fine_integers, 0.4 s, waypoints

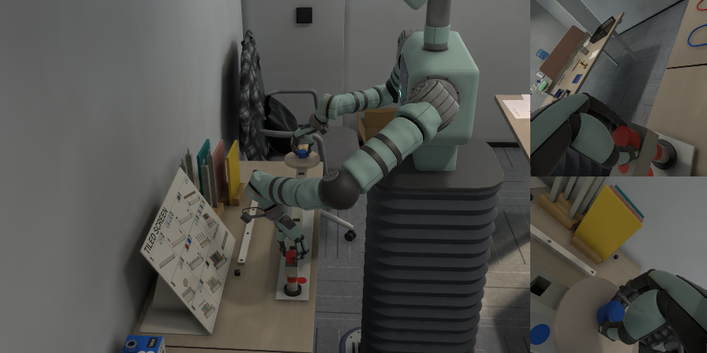R 364 -281 147, 0 0 -100, 97 -24 0, 24, tips 14 20 104, 17 57 105, 4 56 105. L 363 292 135, 0 -1 -100, 87 -49 1, 24, tips 13 -18 105, 17 -54 105, 3 -56 105. Base. Camera 253 1640 1146, 11 -86 -49, -99 -10 -4
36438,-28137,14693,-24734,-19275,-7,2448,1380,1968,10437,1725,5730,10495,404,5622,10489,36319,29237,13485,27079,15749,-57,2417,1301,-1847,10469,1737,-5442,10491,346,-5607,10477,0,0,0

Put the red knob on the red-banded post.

36441,-28225,14460,-29526,-10846,20,948,1482,4014,9838,1672,4409,10114,420,4983,10297,36544,29323,13230,30607,6837,38,910,1447,-3891,9939,1651,-3918,10037,418,-5200,10328,-7,-10,-4
